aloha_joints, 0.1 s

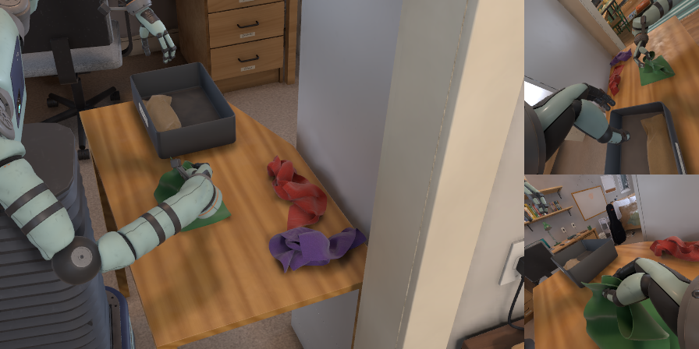R joints 31 41 -30 92 126 -70 28, 434 -89 890, -55 71 -43, 82 57 -11, 0, tips 14 37 102, 17 49 105, 4 47 104. L joints 81 88 -63 133 106 -62 40, 410 179 1063, 0 0 -100, -70 71 0, 50, tips 12 -8 105, 18 -71 105, 3 -71 105. Torso joints 254. Base. Camera 367 -1332 1877, 16 76 -63, 98 -20 0
[1.418, 1.540, -1.093, 2.314, 1.849, -1.077, 0.696, 0.62, 0.012, -0.008, 0.105, 0.018, -0.071, 0.105, 0.003, -0.071, 0.105, 0.543, 0.723, -0.521, 1.612, 2.204, -1.215, 0.489, 0.00, 0.014, 0.037, 0.102, 0.017, 0.049, 0.105, 0.004, 0.047, 0.104, 0.254, 0.000, 0.000, 0.000]

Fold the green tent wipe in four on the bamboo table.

[1.417, 1.540, -1.092, 2.315, 1.850, -1.076, 0.695, 0.62, 0.012, -0.008, 0.105, 0.018, -0.071, 0.105, 0.003, -0.071, 0.105, 0.600, 0.701, -0.565, 1.517, 2.238, -1.250, 0.544, 0.00, 0.015, 0.051, 0.096, 0.017, 0.038, 0.100, 0.004, 0.044, 0.102, 0.254, 0.000, 0.000, 0.000]
